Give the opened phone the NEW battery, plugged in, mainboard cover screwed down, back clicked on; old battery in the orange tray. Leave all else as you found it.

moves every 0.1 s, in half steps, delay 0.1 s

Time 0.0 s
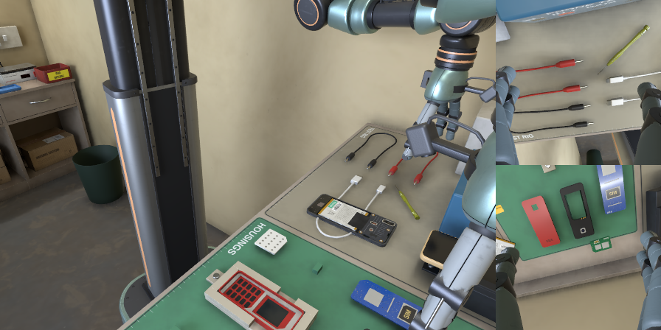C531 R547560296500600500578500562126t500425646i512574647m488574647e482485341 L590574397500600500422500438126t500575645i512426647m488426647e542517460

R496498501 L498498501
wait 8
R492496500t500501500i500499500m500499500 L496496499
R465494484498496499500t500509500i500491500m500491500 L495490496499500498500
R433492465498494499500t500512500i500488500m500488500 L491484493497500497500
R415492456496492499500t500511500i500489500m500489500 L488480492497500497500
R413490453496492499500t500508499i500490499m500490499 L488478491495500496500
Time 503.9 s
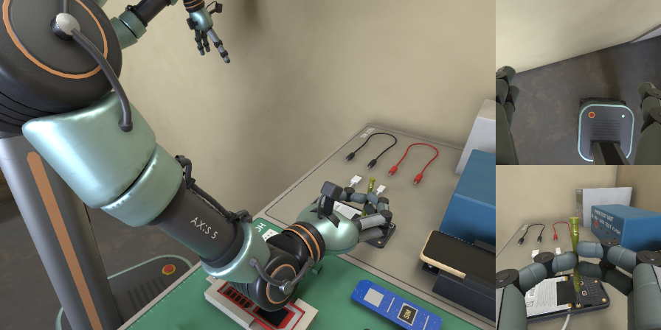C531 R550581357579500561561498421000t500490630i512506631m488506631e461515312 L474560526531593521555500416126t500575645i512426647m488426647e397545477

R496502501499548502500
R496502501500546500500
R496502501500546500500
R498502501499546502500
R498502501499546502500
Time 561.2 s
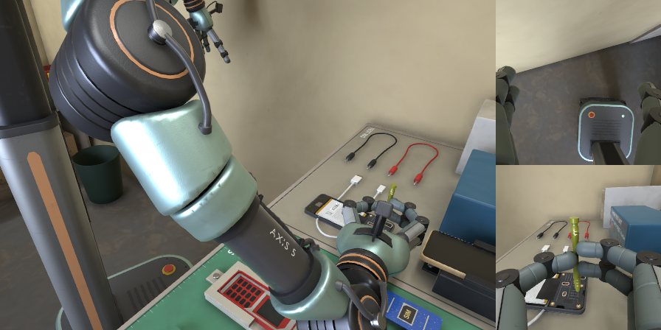C531 R556580352553501585585499447000t500490630i512506631m488506631e476518316 L474560526531593521555500416126t500575645i512426647m488426647e397545477

hold
R498502499
hold
hold
hold
R498498499
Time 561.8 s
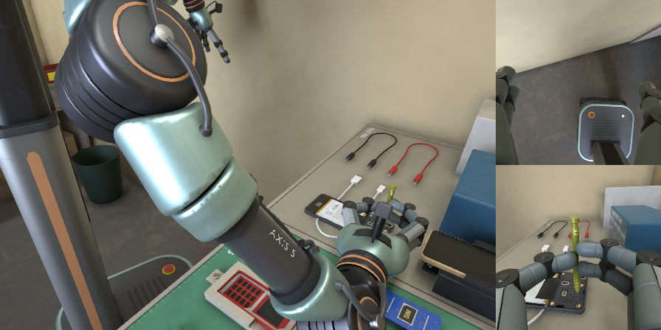C531 R556580352553500585585499447000t500490630i512506631m488506631e476519317 L474560526531593521555500416126t500575645i512426647m488426647e397545477

R498494499
hold
hold
R498500501
R498504501
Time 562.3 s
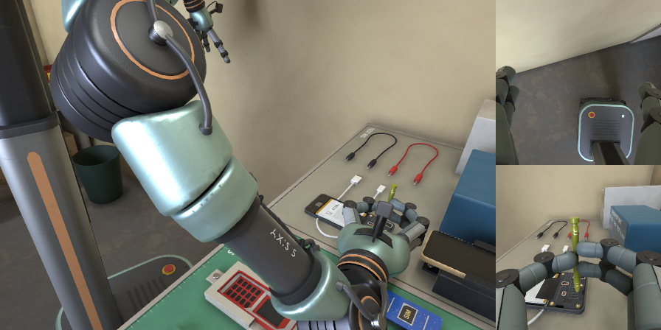C531 R556580352553501585585499447000t500490630i512506631m488506631e476518317 L474560526531593521555500416126t500575645i512426647m488426647e397545477

hold
hold
hold
R496500499498518499500
R494502500498536499500
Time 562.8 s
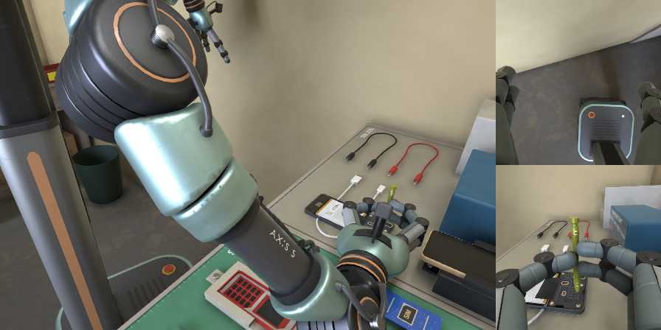C531 R556581352554500584584498446000t500490630i512506631m488506631e476519318 L474560526531593521555500416126t500575645i512426647m488426647e397545477

R490502499500546500500
R492502498500546500500
R494502500500546500500
R496502501500546500500
R496502501500546500500
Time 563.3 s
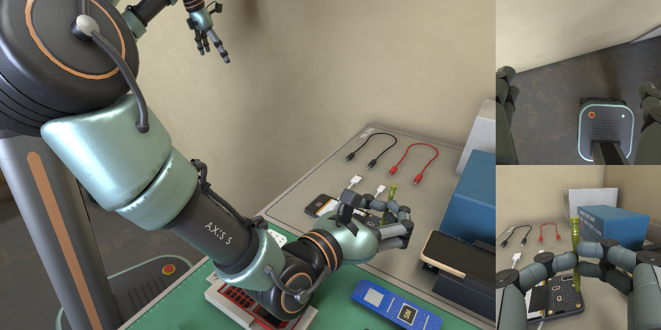C531 R556581352582500557557498418000t500490630i512506631m488506631e464516313 L474560526531593521555500416126t500575645i512426647m488426647e397545477

R496502501499546502500
R496502501499546502500
R496502501499546502500
R496502501499546502500
R496502501500546500500
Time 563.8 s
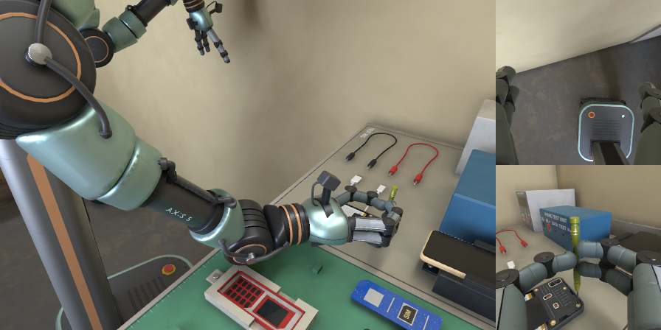C531 R556581351598500520520498402000t500490630i512506631m488506631e453519316 L474560526531593521555500416126t500575645i512426647m488426647e397545477

R496502501500546500500
R497502503499546502500
R497502503499546502500
R498502501500546500500
R498502501500546500500
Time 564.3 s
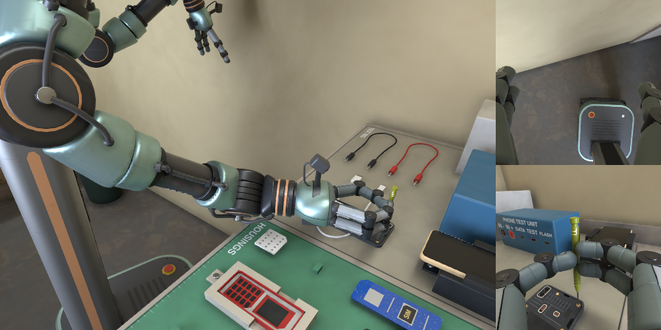C531 R556581351598500479479498402000t500490630i512506631m488506631e446529329 L474560526531593521555500416126t500575645i512426647m488426647e397545477

R497502503502546501500
R497502503501548502500
R498502501499546502500
R499500502500546500500
R499500502500546500500
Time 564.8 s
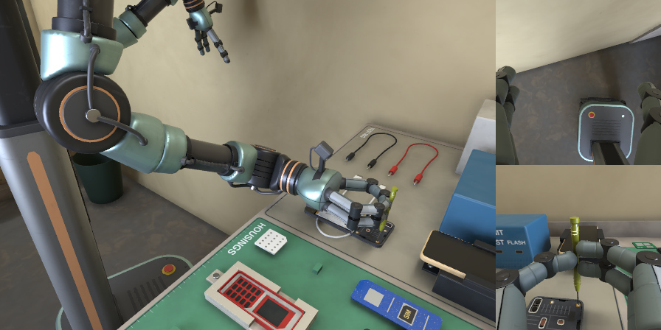C531 R555581350582500443443498418000t500490630i512506631m488506631e449539347 L474560526531593521555500416126t500575645i512426647m488426647e397545477

R499500502502548501500
R499500502502544501500
R500498500500528500500
R498494499
R497490497
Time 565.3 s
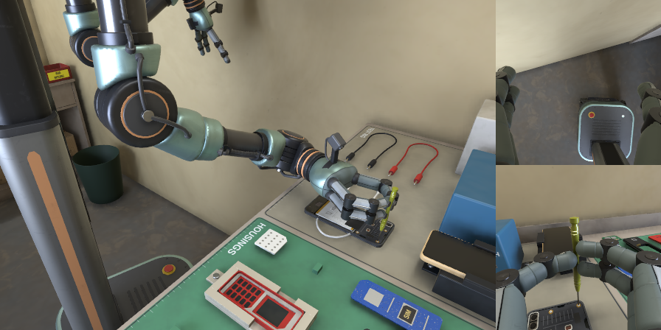C531 R555581350559500419419498441000t500490630i512506631m488506631e460544361 L474560526531593521555500416126t500575645i512426647m488426647e397545477

R497486497500494500500
R499488496500462500500
R500492494501426498500
R496494491501398498500
R498496493501386498500
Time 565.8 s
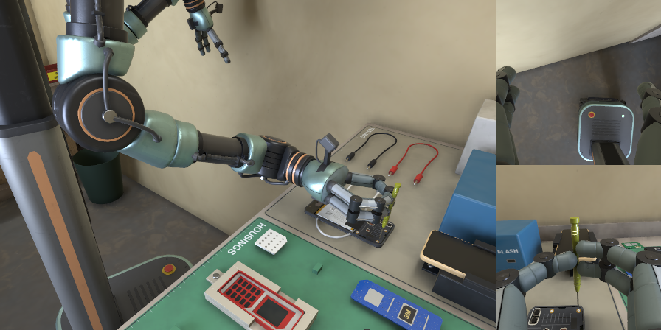C531 R556578350582500443443499418000t500490630i512506631m488506631e451541351 L474560526531593520555500416126t500575645i512426647m488426647e397545477

R499500498500392500500
R501502498499404502500
R502502499498412501500
R502500499500420500500
R500498500500424500500
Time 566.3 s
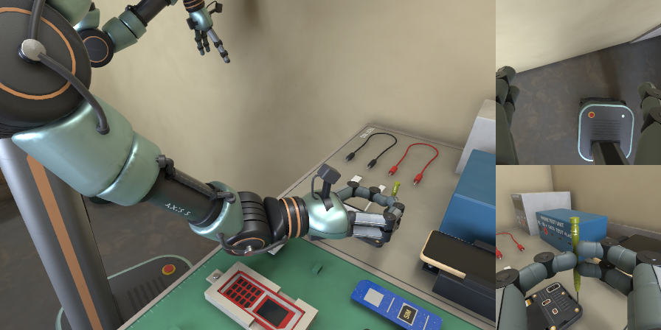C531 R556578351596500527527498404000t500490630i512506631m488506631e452518316 L474560526531593521555500416126t500575645i512426647m488426647e397545477

R500498500500430500500
R499500502500444500500
R499502502501462502500
R497500503
R498498501500496500500
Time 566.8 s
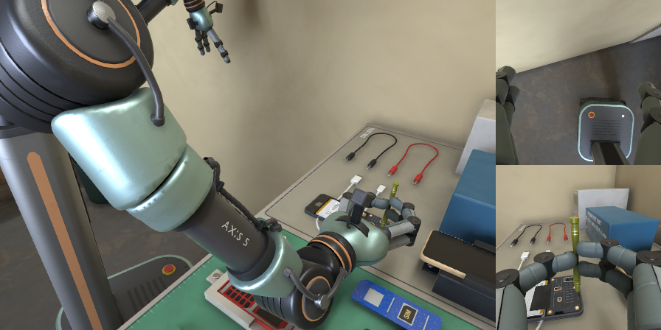C531 R556579352573501569569498427000t500490630i512506631m488506631e467514311 L474560526531593521555500416126t500575645i512426647m488426647e397545477

hold
hold
R498500501
R498502501
R498504501
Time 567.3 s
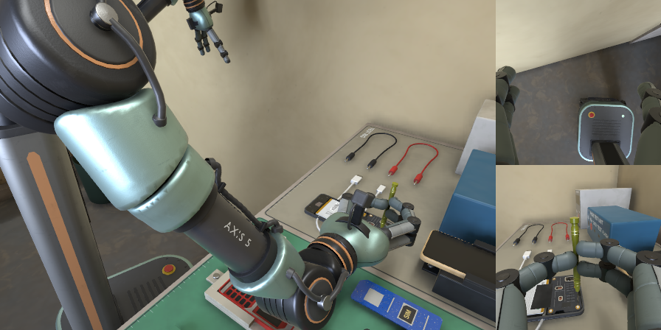C531 R556579352572501569569498428000t500490630i512506631m488506631e467514312 L474560526531593521555500416126t500575645i512426647m488426647e397545477

R498504501
R498504501
R498504501
hold
hold
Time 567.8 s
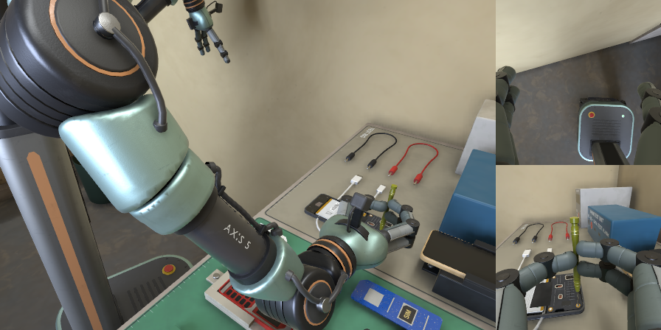C531 R556580352572500569569498428000t500490630i512506631m488506631e467516313 L474560526531593521555500416126t500575645i512426647m488426647e397545477

hold
R498498499
R498494499
hold
R499496502
R498500501
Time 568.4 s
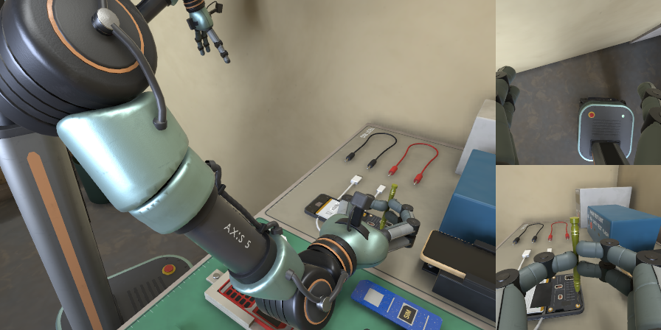C531 R556580352572501569569498428000t500490630i512506631m488506631e467515312 L474560526531593521555500416126t500575645i512426647m488426647e397545477

R498504501
hold
hold
hold
R498498499
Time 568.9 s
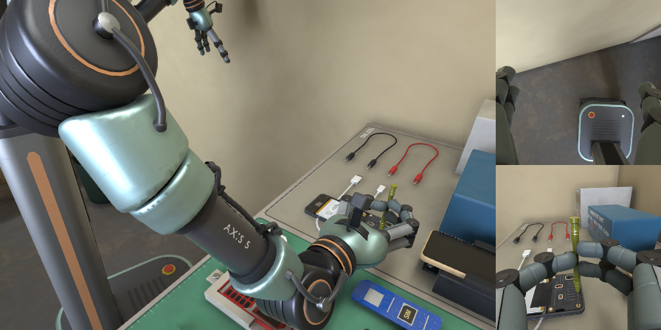C531 R556580352572500569569498428000t500490630i512506631m488506631e467516313 L474560526531593521555500416126t500575645i512426647m488426647e397545477

R498494499
hold
R499496502
R498500501
R498504501
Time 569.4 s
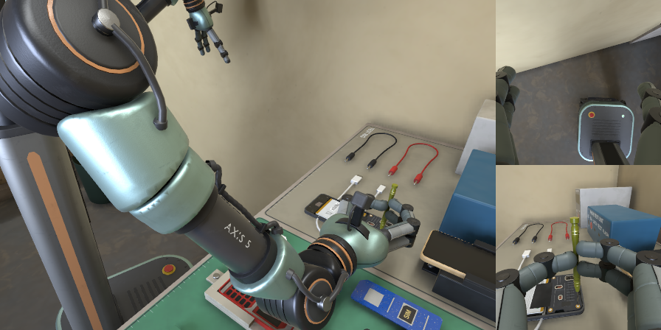C531 R556580352572501569569498428000t500490630i512506631m488506631e467515312 L474560526531593521555500416126t500575645i512426647m488426647e397545477

hold
hold
hold
R498498499
R498494499
R500490500
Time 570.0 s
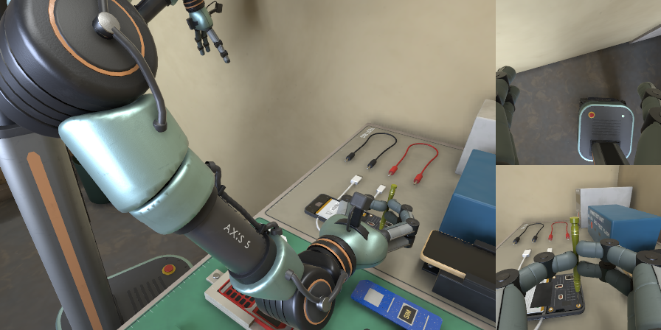C531 R556580352572501569569498428000t500490630i512506631m488506631e467516313 L474560526531593521555500416126t500575645i512426647m488426647e397545477

R499488502
R498492501
hold
hold
R498500499
R500502500
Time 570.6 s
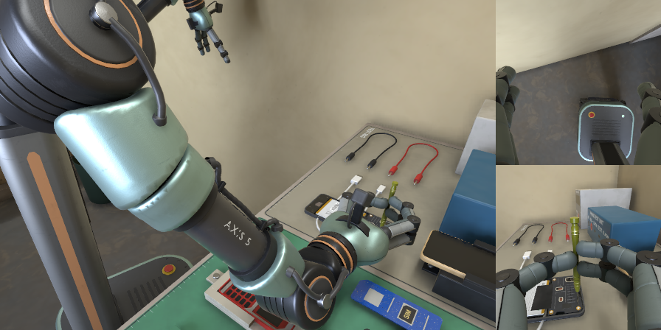C531 R556579352572501569569498428000t500490630i512506631m488506631e467514312 L474560526531593521555500416126t500575645i512426647m488426647e397545477

R499502502
R498502501
R496504501
R498506501
hold
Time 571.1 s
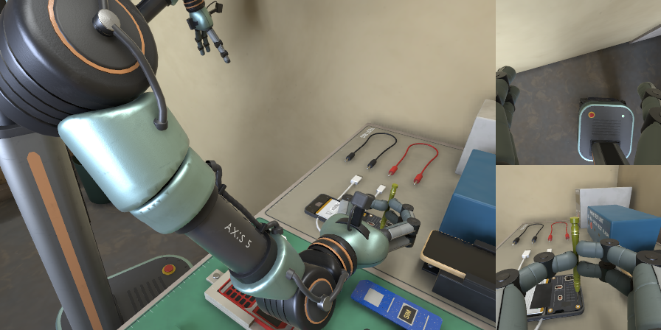C531 R556580352572501569569498428000t500490630i512506631m488506631e467516313 L474560526531593521555500416126t500575645i512426647m488426647e397545477

R498500499
hold
hold
R498500499498518499500
R496502501498536499500
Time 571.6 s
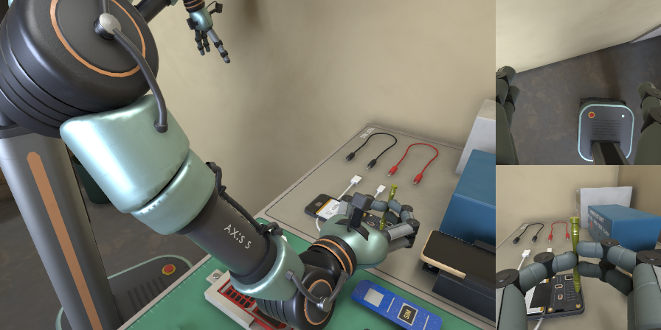C531 R557581352573500568568498427000t500490630i512506631m488506631e467516313 L474560526531593521555500416126t500575645i512426647m488426647e397545477

R492502500500544500500i500482486m500482483
R494502500500546500500
R496502501500546500500
R496502501499546502500
R496502501499546502500
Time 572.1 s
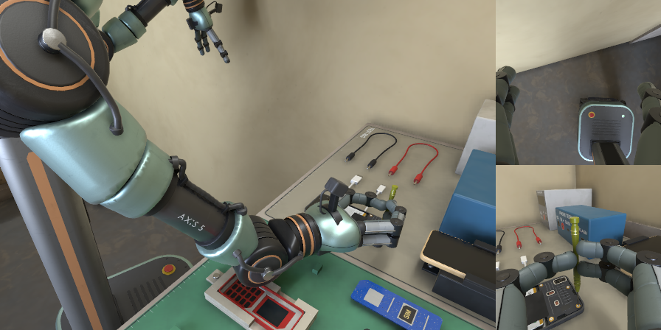C531 R556581352593500536536498407000t500490630i512506631m488506631e457517314 L474560526531593521555500416126t500575645i512426647m488426647e397545477

R496502501500546500500
R496502501500548500500
R498502501500548500500
R498502501499546502500
R498502501499546502500
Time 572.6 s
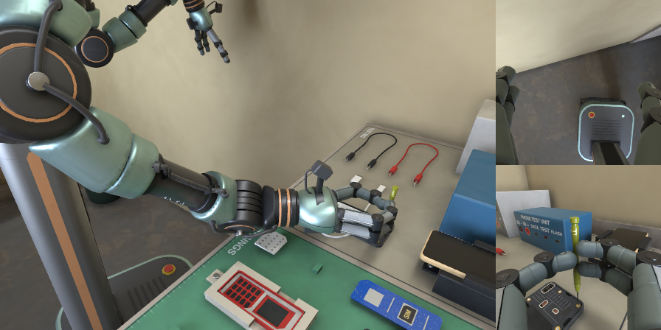C531 R556581351600500495495498400000t500490630i512506631m488506631e448525324 L474560526531593521555500416126t500575645i512426647m488426647e397545477

R498502501500546500500
R498502501500546500500
R498502501500546500500
R498502501502548501500
R499502502502548501500
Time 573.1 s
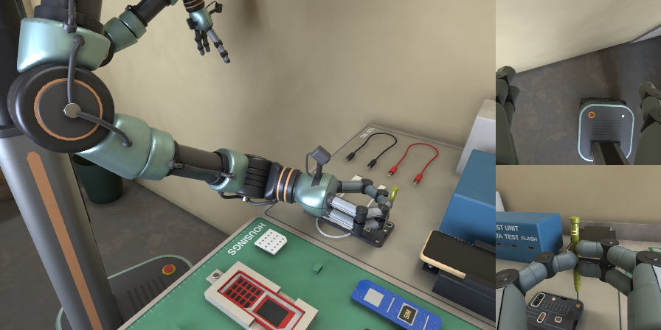C531 R556581351590500456456498410000t500490630i512506631m488506631e446535340 L474560526531593521555500416126t500575645i512426647m488426647e397545477

R499500502499544502500
R500498500499528502500
R499494498
R499490498
R499486498501494498500
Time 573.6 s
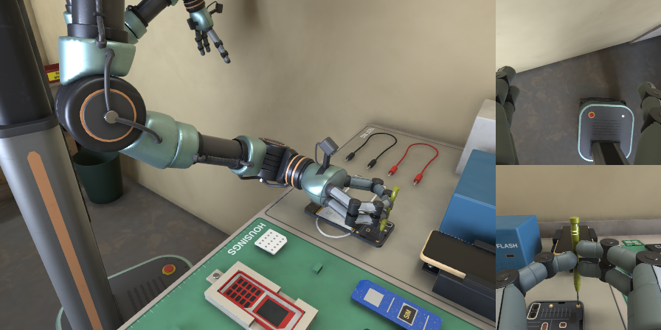C531 R556580350577501436436497423000t500490630i512506631m488506631e452541352 L474560526531593521555500416126t500575645i512426647m488426647e397545477

R499488496501464498500
R500492494501428498500
R497496495500410500500
R497498495500406500500
R499500498500408500500
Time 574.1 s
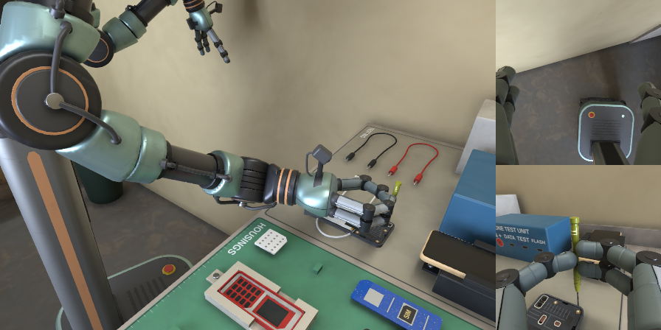C531 R556578351598500480480498402000t500490630i512506631m488506631e446531333 L473560526531593521555500416126t500575645i512426647m488426647e397545477

R501500498500416500500
R502500499500420500500
R502498501500422500500
R502498501500422500500
R501498502500422500500
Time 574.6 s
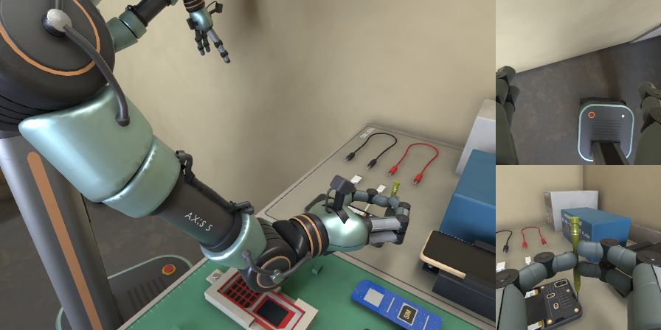C531 R557578352586500551551497414000t500490630i512506631m488506631e459514311 L474560526531593521555500416126t500575645i512426647m488426647e397545477

R499500502500432500500
R499502502499448502500
R497502503501468502500
R495500503499484502500
hold
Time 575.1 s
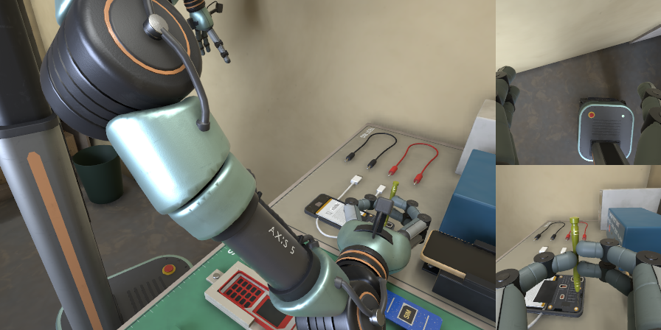C531 R556579352554500584584498446000t500490630i512506631m488506631e475517315 L474560526531593521555500416126t500575645i512426647m488426647e397545477

hold
hold
R498500501
R499502502
R498504501
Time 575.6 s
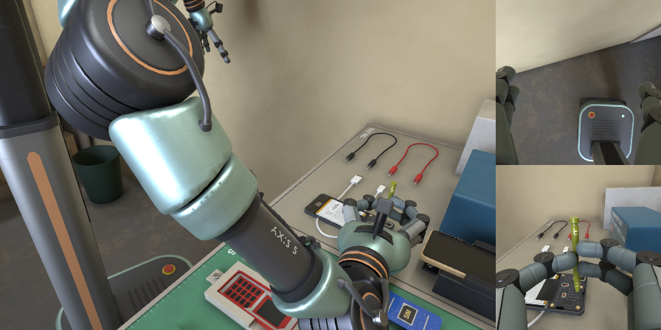C531 R556579352553501585585498447000t500490630i512506631m488506631e476517316 L474560526531593521555500416126t500575645i512426647m488426647e397545477

R498504501
R498504501
R498502501
R498502499
hold
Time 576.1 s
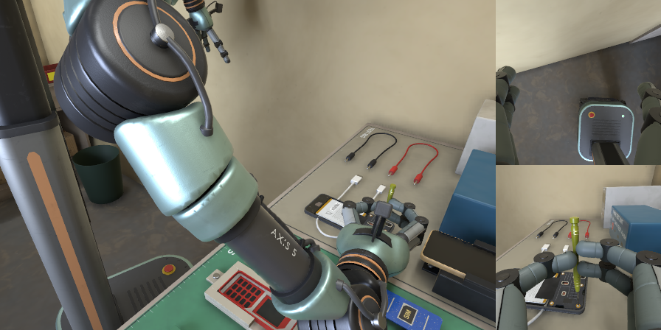C531 R556581353553501585585498447000t500490630i512506631m488506631e476519317 L474560526531593521555500416126t500575645i512426647m488426647e397545477

hold
hold
R496502499500518500500
R494502498500538500500
R490502499500546500500
R492502500500546500500
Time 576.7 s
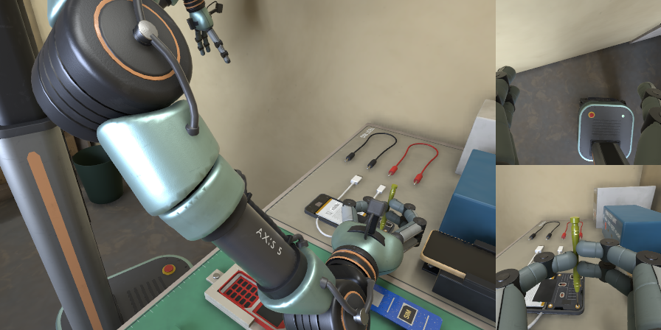C531 R556581352563500578578498437000t500490630i512506631m488506631e472517315 L474560526531593521555500416126t500575645i512426647m488426647e397545477

R496502499500546500500
R496502499500546500500
R496502501499548502500
R496502501499548502500
R496502501499548502500
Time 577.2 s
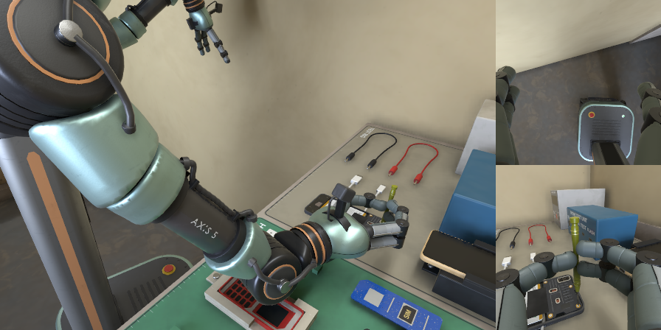C531 R556581352588500547547498412000t500490630i512506631m488506631e459516313 L474560526531593521555500416126t500575645i512426647m488426647e397545477

R496502501500546500500
R496502501500546500500
R498502501499546502500
R498502501499546502500
R498502501500546500500
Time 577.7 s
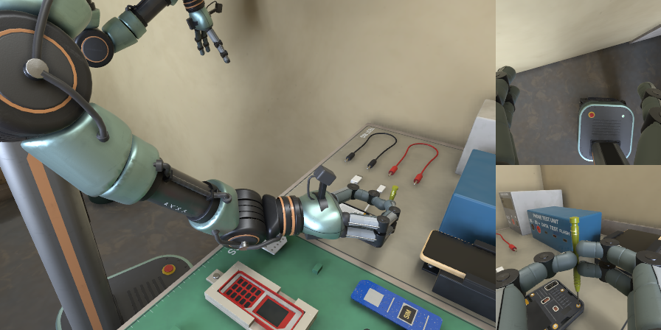C531 R556581351600500508508498400000t500490630i512506631m488506631e450523321 L474560526531593521555500416126t500575645i512426647m488426647e397545477

R495502503500546500500
R497502503499548502500
R498502501499548502500
R498502501500546500500
R498502501500546500500
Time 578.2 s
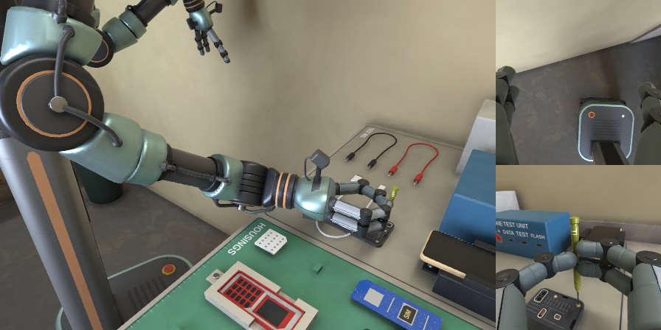C531 R556581351595500468468498405000t500490630i512506631m488506631e446533336 L474560526531593521555500416126t500575645i512426647m488426647e397545477

R498502501502546501500
R499500502501548502500
R499500502499548502500
R499500502500546500500
R499500502500544500500
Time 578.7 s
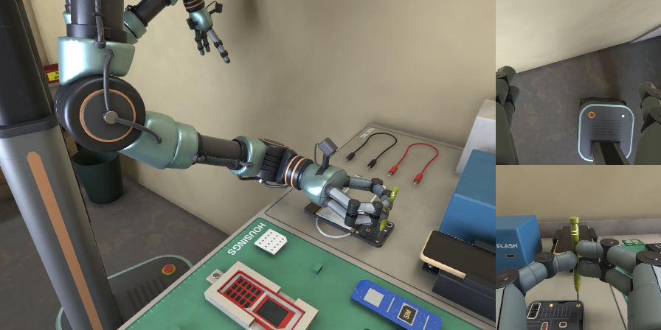C531 R555581350574500433433498426000t500490630i512506631m488506631e453542354 L474560526531593521555500416126t500575645i512426647m488426647e397545477

R498498499500528500500
R499494498
R499490498502502501500
R499486498500494500500
R499488496500462500500
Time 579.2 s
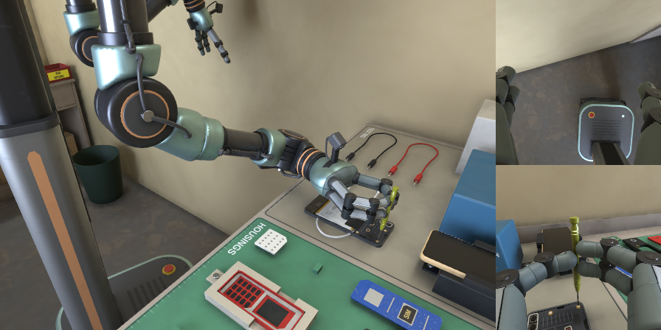C531 R555580350559501419419498441000t500490630i512506631m488506631e460544361 L474560526531593521555500416126t500575645i512426647m488426647e397545477

R498492493501426498500
R496494493501400498500
R497496495499388498500
R499500498500392500500
R501502498499406502500
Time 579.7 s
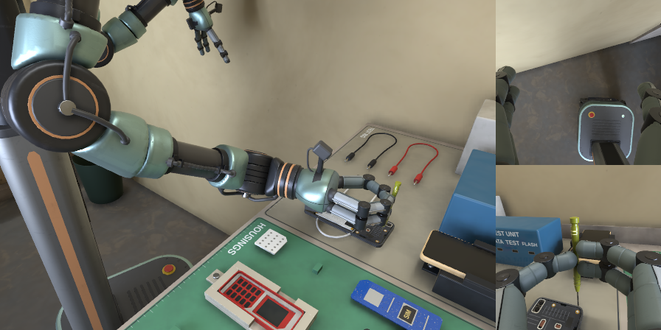C531 R556578350595499470470498405000t500490630i512506631m488506631e446532333 L473560526531593521555500416126t500575645i512426647m488426647e397545477

R502502499499414502500
R502500501500418500500
R502498501500420500500
R500498500500428500500
R500500500502444501500
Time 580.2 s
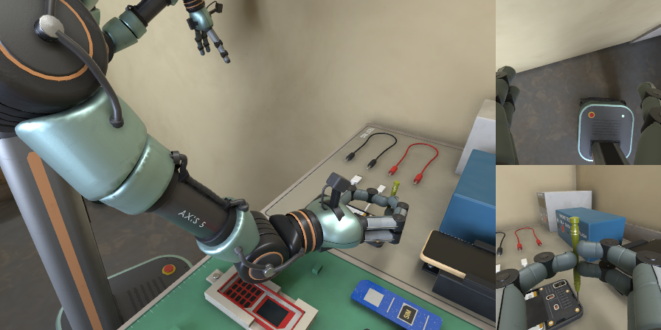C531 R557578352589500546546497411000t500490630i512506631m488506631e460514311 L474560526531593521555500416126t500575645i512426647m488426647e397545477

R498502501501462502500
hold
R497498503500496500500
hold
hold
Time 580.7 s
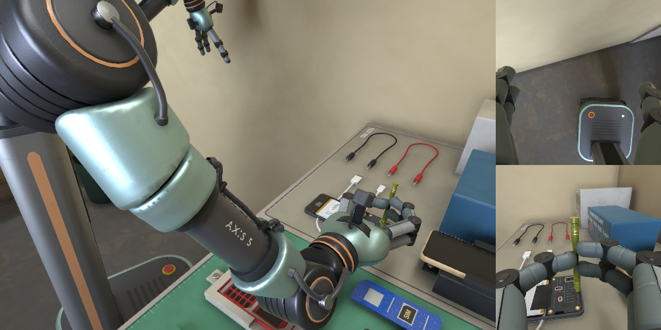C531 R556579352572501569569498428000t500490630i512506631m488506631e467514312 L474560526531593521555500416126t500575645i512426647m488426647e397545477

R498500501
R498502501
R498504501
R498504501i500482485
R498504501
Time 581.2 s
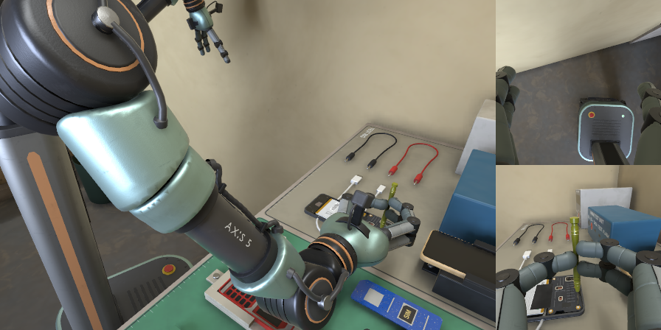C531 R556580352572501569569498428000t500490630i512506631m488506631e467515312 L474560526531593521555500416126t500575645i512426647m488426647e397545477

R498504499
hold
hold
hold
R498500499500518500500
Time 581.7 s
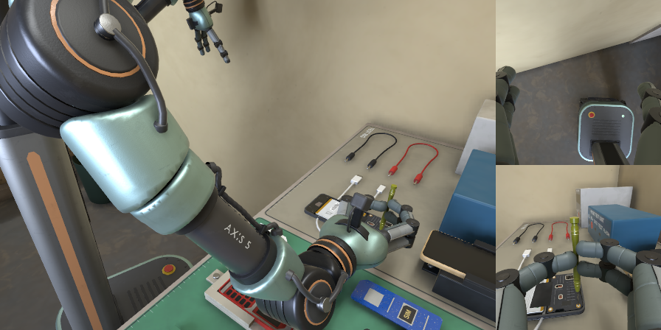C531 R556581352572500569569498428000t500490630i512506631m488506631e467516313 L474560526531593521555500416126t500575645i512426647m488426647e397545477

R496502501500536500500
R491502502500546500500
R494502500498546499500
R496502501500546500500
R496502501499546502500
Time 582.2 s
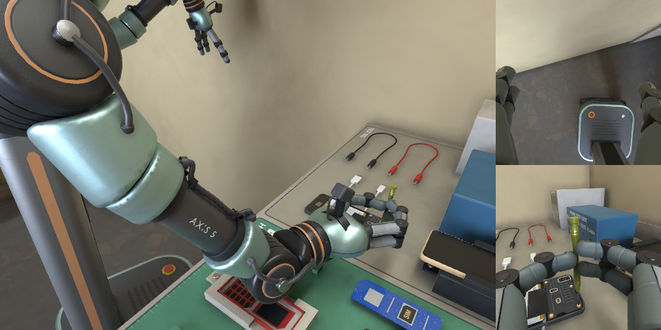C531 R556581352589500546546498411000t500490630i512506631m488506631e459516313 L473560526531593521555500416126t500575645i512426647m488426647e397545477

R496502501499548502500
R496502501499548502500
R496502501500546500500
R498502501500546500500
R498502501499546502500
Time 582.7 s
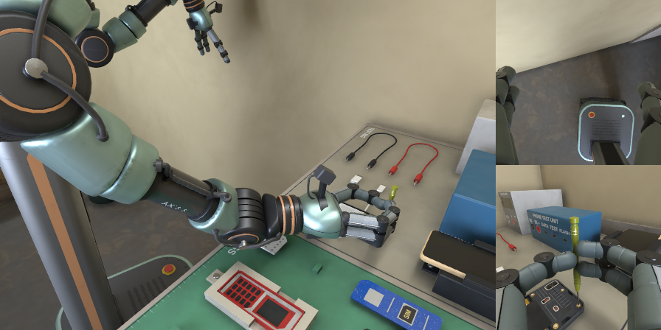C531 R556581351600500507507498400000t500490630i512506631m488506631e449523321 L474560526531593521555500416126t500575645i512426647m488426647e397545477

R497502503499546502500
R497502503500546500500
R498502501500548500500
R498502501501548502500
R498502501501546502500
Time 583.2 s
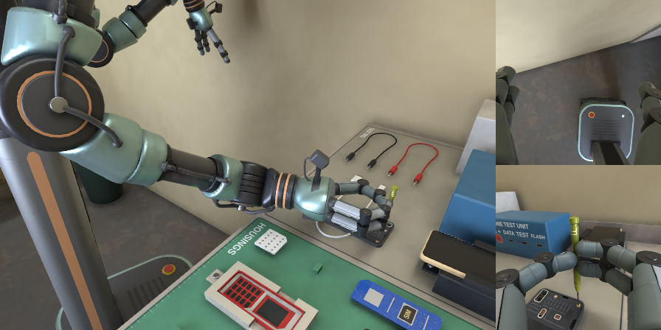C531 R556581351594500467467498406000t500490630i512506631m488506631e446534337 L474560526531593521555500416126t500575645i512426647m488426647e397545477

R498502501500546500500
R499500502500544500500
R500498500500528500500
R499494498
R499490498
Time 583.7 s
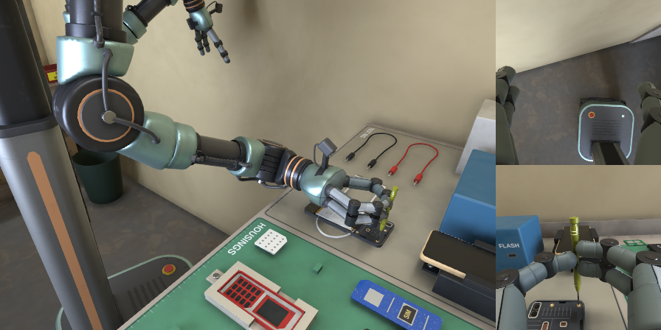C531 R556581351577500436436498423000t500490630i512506631m488506631e452541352 L474560526531593521555500416126t500575645i512426647m488426647e397545477

R499486498500494500500
R499488496500462500500
R500492494500428500500
R497496495501408498500
R497498495501404498500
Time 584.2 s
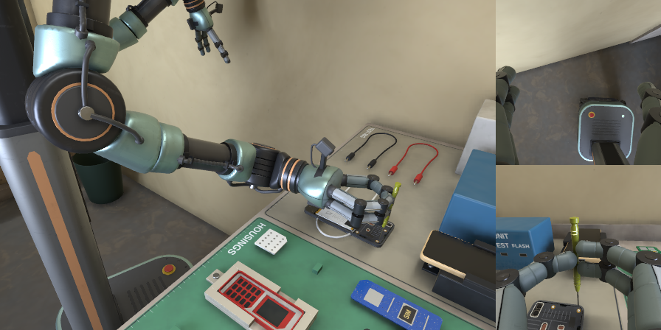C531 R556578350590500456456498410000t500490630i512506631m488506631e447536340 L474560526531593520555500416126t500575645i512426647m488426647e397545477

R499500498500408500500
R501500498499414502500
R502500499499422502500
R502498501500424500500
R502498501501422498500
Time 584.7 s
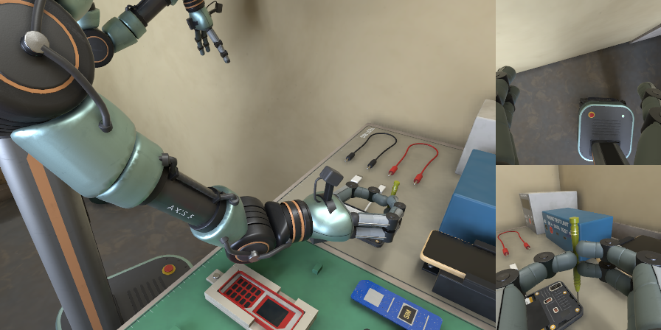C531 R556578351595500532532498405000t500490630i512506631m488506631e456516313 L474560526531593521555500416126t500575645i512426647m488426647e397545477

R501498502502422501500
R499500502499432502500
R499502502499448502500
R497502503499468502500
R495500503
